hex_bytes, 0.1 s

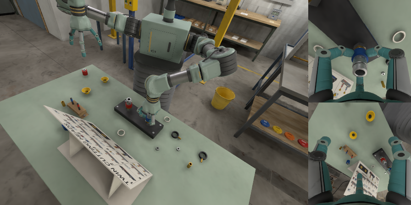R -311 375 733, 0 100 0, 96 0 -29, 142, tips 0 -82 147, 71 41 147, -71 41 147. L 55 616 482, 0 100 0, 71 0 70, 31, tips 0 24 132, 20 -11 132, -21 -11 132. Base. Camera 685, 10 71 70, 99 -13 0

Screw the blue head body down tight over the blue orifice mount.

8008008008008008000008008008008008008008008008008008008007FB7F584AE26800800800800800800800800800800800800
